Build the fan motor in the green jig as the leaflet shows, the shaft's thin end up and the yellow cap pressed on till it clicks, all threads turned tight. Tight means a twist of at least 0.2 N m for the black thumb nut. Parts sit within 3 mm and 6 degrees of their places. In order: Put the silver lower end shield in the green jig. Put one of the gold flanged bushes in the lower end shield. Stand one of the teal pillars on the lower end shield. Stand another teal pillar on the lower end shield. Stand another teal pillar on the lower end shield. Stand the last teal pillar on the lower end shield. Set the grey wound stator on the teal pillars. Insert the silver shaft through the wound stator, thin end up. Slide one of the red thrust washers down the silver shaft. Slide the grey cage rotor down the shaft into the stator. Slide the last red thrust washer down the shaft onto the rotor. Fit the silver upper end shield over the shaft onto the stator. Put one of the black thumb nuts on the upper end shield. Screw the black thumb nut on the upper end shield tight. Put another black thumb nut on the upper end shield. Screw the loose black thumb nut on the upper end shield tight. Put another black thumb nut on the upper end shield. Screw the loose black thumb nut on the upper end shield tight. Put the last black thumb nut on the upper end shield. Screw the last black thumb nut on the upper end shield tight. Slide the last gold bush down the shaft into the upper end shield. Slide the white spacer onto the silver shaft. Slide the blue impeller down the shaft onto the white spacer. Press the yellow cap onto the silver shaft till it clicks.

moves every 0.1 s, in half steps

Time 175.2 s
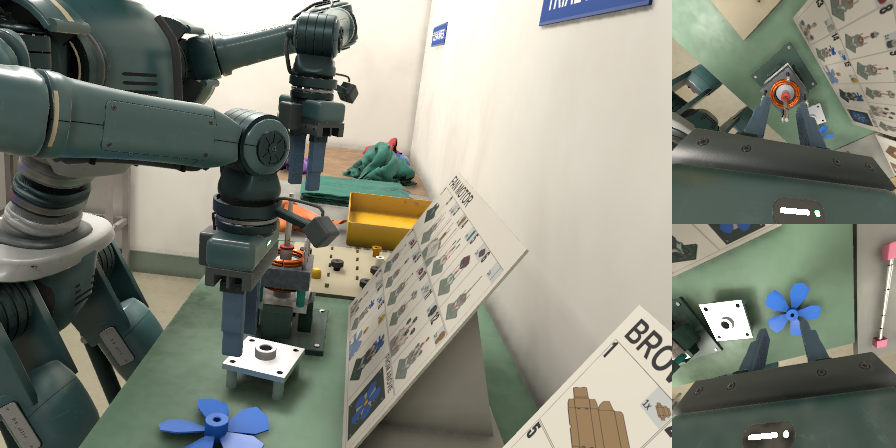C516 R481584398500600501486501401043e424518349 L492555471499600500559500419037e498492547

R514508575 L556522590500530500500
R516506596 L558526593500532498500e486524587
R516510602 L556530592502532498500
R515514596 L556534590502532500500
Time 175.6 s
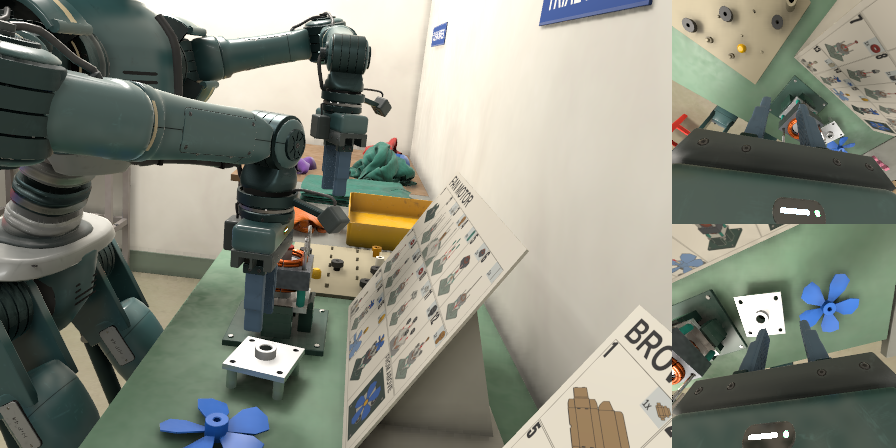C516 R484586416500600501486501401043e441519355 L504560491499600500539500408037e495498565

R513524571 L554538590500532500500
R509532546 L554540590500534498500
R503534521 L552542588500534498500
R501528506 L553546584502532500500
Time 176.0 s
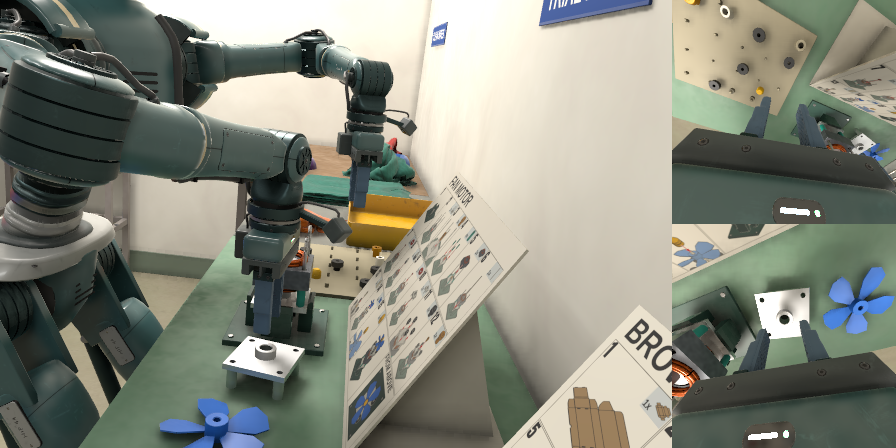C516 R486593427500600501486501401043e452523361 L517570512499600499513499401037e489506580

R502516500 L551554582502532500500e475524540
R500506500e502494500 L548560579500532498500
Re500496500 L540562565500530498500
L529560547500526500500
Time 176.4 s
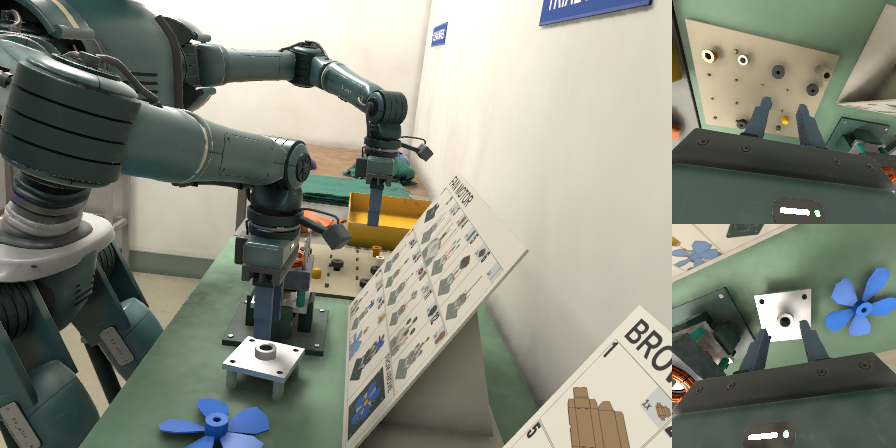C516 R486594428500600501486501401043e452523361 L526582527499600499490499400037e484512587

L518550525500518500500
L508536512500510498500
L502516502500506498500
hold
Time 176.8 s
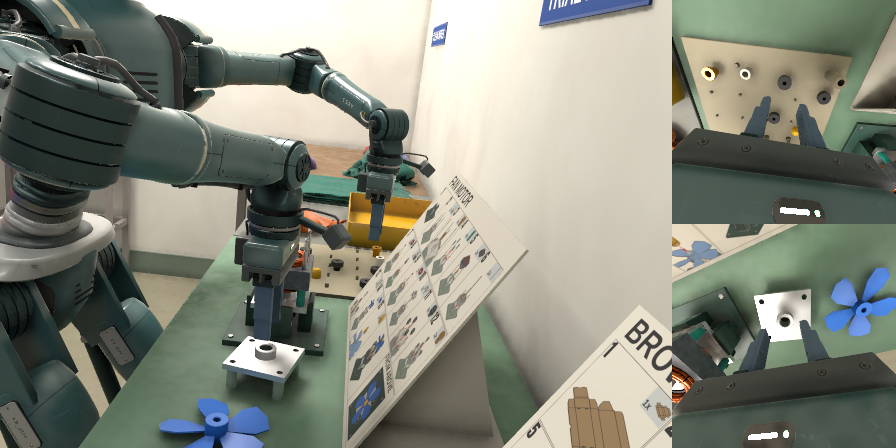C516 R486594427500600501486501401043e452523361 L528589529500600499483499401037e484515588

hold
L500500500
hold
R500508498500500502500
R500520498
R500530498
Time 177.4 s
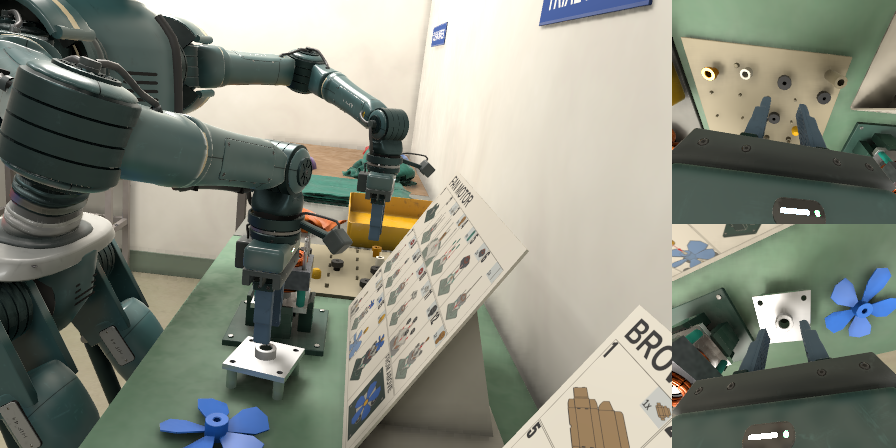C516 R486596427499600501486501401043e452524362 L528589529500600499483499401037e484515588

R502534498
R502532498
R500524500
R500514500
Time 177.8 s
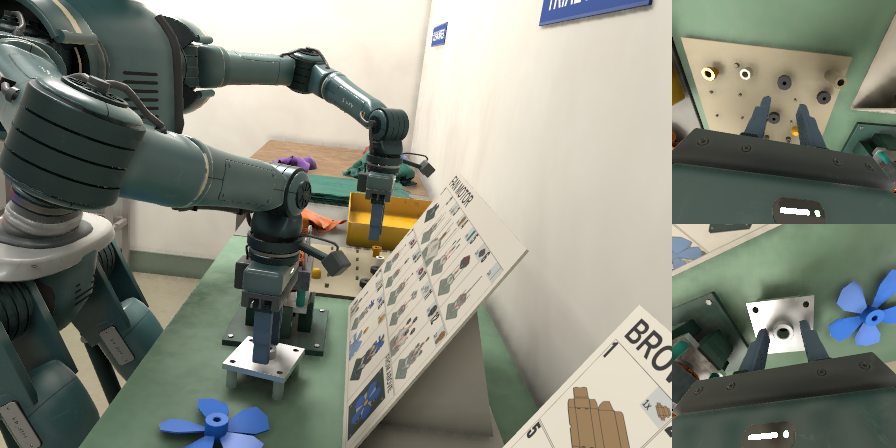C516 R486602427499600501486501401043e452527362 L528589529500600499483499401037e484515588

R500506500
hold
hold
R500500500500500500460
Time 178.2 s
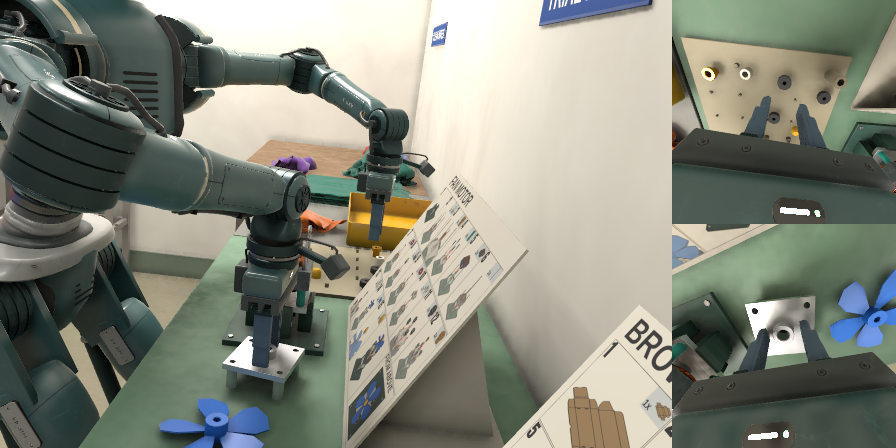C516 R486603427499600501486501401043e453528362 L528589529500600499483499401037e484515588

R500500500500500500460
R500500500500500500461
hold
hold
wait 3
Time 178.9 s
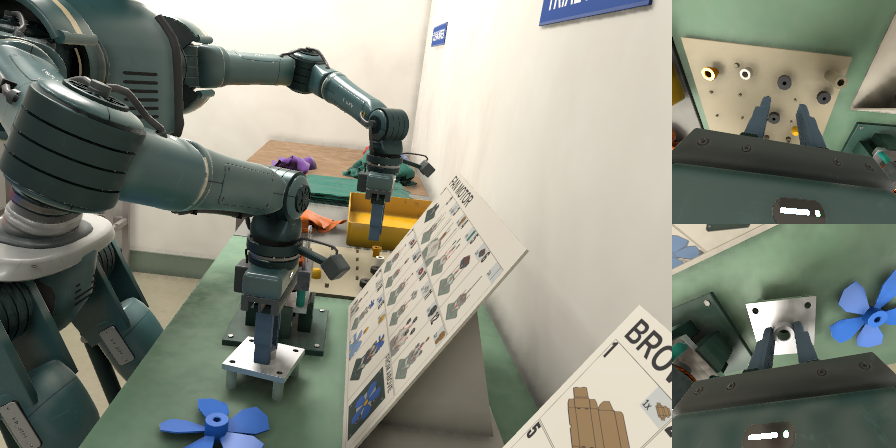C516 R486603427499600501486501401027e452528362 L528589529500600499483499401037e484515588

R500476500500498500500
R500450502500496500500
R501420506500494500500
R502400511500492500500e504448499
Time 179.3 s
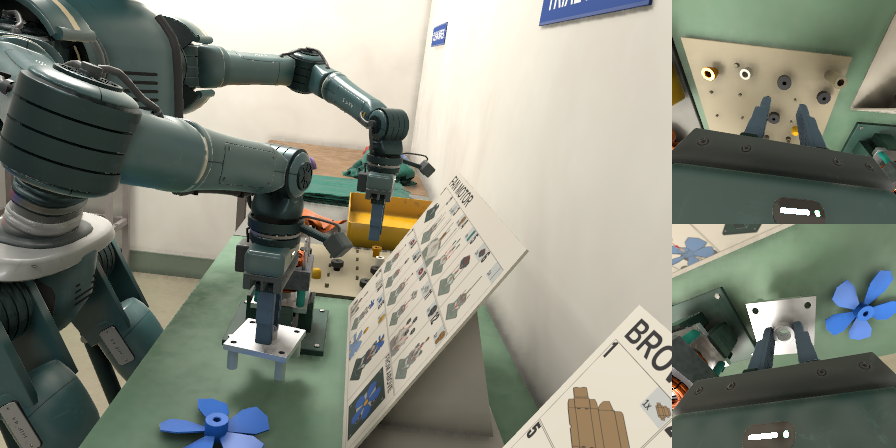C516 R486594427499600501489501401027e452524362 L528589529500600499483499401037e484515588

R505390517500490500500
R506388523500488500500
R506390527500488502500
R507392532500488502500
